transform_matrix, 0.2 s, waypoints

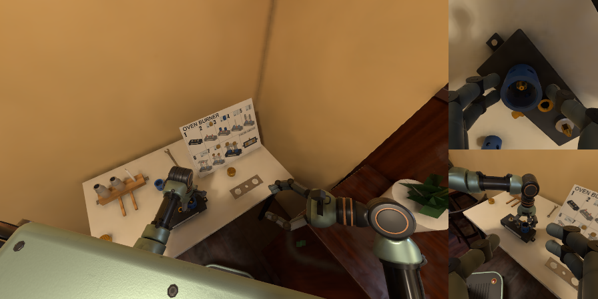R 333 -74 401, 12 88 -46, 99 -7 11, 56, tips 0 -37 146, 12 36 146, -12 35 147. L 394 233 78, 1 1 -100, -100 0 -1, 55, tips 0 36 145, 12 -36 146, -12 -36 147. Base. Head 12 53. Camera 124 15 884, 59 13 -80, 22 -98 0
right matrix: -0.065 0.991 0.117 0.333 0.464 -0.073 0.883 -0.074 0.883 0.112 -0.455 0.401; gripper: 0.056; thumb: 0.000 -0.037 0.146; index: 0.012 0.036 0.146; middle: -0.012 0.035 0.147
left matrix: -0.002 -1.000 0.006 0.394 -1.000 0.002 0.009 0.233 -0.009 -0.006 -1.000 0.078; gripper: 0.055; thumb: 0.000 0.036 0.145; index: 0.012 -0.036 0.146; middle: -0.012 -0.036 0.147
base: 0.000 0.000 0.000
head: 0.218 0.925

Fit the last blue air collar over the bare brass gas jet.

right matrix: -0.064 0.991 0.116 0.333 0.471 -0.073 0.879 -0.075 0.880 0.111 -0.462 0.401; thumb: 0.000 -0.038 0.146; index: 0.012 0.035 0.147; middle: -0.012 0.036 0.147
left matrix: 0.002 -1.000 0.003 0.394 -1.000 -0.002 0.016 0.233 -0.016 -0.003 -1.000 0.103; gripper: 0.056; thumb: 0.000 0.037 0.146; index: 0.012 -0.037 0.146
head: 0.217 0.925
